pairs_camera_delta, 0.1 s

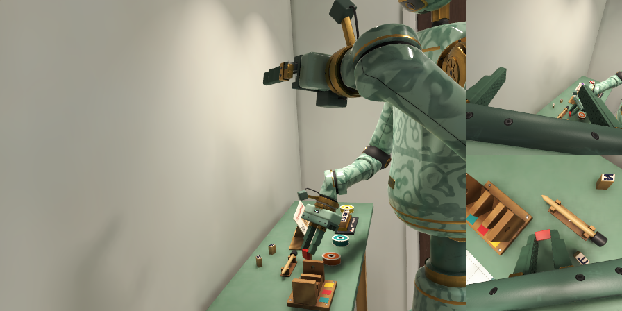R 219 269 1161, -40 91 -11, -49 -11 87, 21. L 115 -122 672, -33 -6 94, 94 7 33, 110. Base. Camera 553, -9 -98 -17

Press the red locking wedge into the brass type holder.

R: position x=+8 y=-21 z=+14 rotation rx=+0.8 ry=+8.3 rz=+1.4 grip=-21 | L: position x=+1 y=+0 z=+0 | base forward=+0 left=+0 turn_left=+0.0
